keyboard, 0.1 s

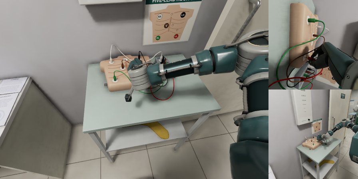R 41 442 486, 54 63 57, -72 -1 69, 1, tips 17 35 125, 16 58 126, 6 44 65, -10 42 58, -21 41 53. Base. Head -10 50. Camera 528, 0 77 64, 100 0 0

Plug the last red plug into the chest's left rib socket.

> f2 x1 middle 0 1 -1
